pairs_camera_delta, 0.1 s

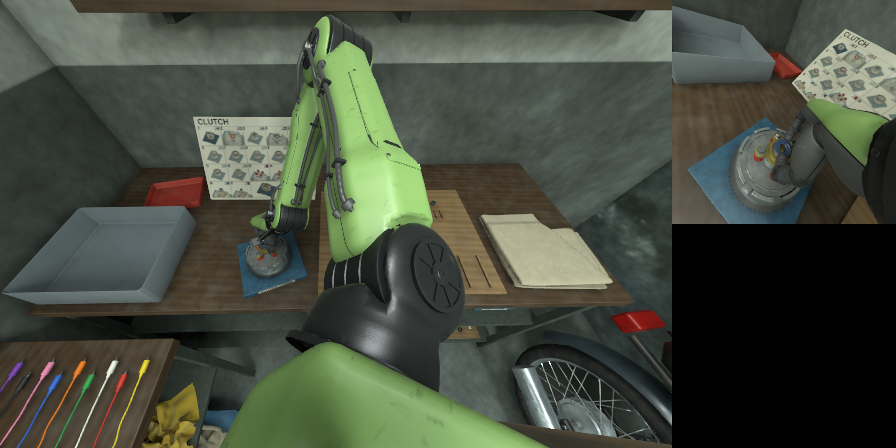R -209 60 656, -15 70 70, -66 -60 45, 12, tips 18 28 107, 17 65 108, 7 44 64, -10 41 57. Base. Head -66 52. Camera 657, 0 -61 -79

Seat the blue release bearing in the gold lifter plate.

position x=+0 y=-2 z=-1 rotation rx=+3.0 ry=-2.9 rz=-7.8 grip=-12 thumb thumb_x=+0 thumb_y=+6 thumb_z=-3 index index_x=+1 index_y=-7 index_z=-3 middle middle_x=+0 middle_y=+1 middle_z=-1 ring ring_x=+0 ring_y=+1 ring_z=-2 | base forward=+0 left=+0 turn_left=+0.0
